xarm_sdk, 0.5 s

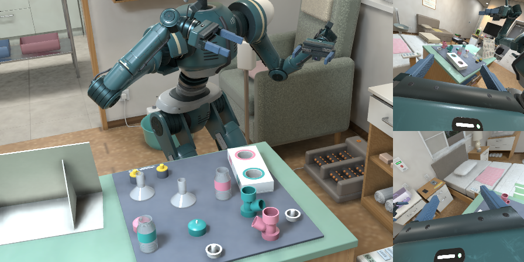R 398 -222 1214, 87 37 -31, 38 -92 -4, 98. L 369 212 1052, 30 -95 -7, -95 -31 9, 110. Base. Camera 1396 -1237 1673, -68 58 -46, 67 74 -6
right.set_servo_cartesian([397.6, -222.2, 1214.3, -172.7, -71.7, 15.4])
right.set_gripper_position(761)
left.set_servo_cartesian([368.7, 212.1, 1051.9, 128.3, -83.6, -20.4])
left.set_gripper_position(850)
base.move(0.0, 0.0, 0.0)

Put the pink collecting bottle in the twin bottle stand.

right.set_servo_cartesian([434.1, -282.3, 1096.9, -170.8, -49.9, -1.1])
right.set_gripper_position(572)
left.set_servo_cartesian([368.5, 211.9, 1052.0, 128.4, -83.6, -20.5])
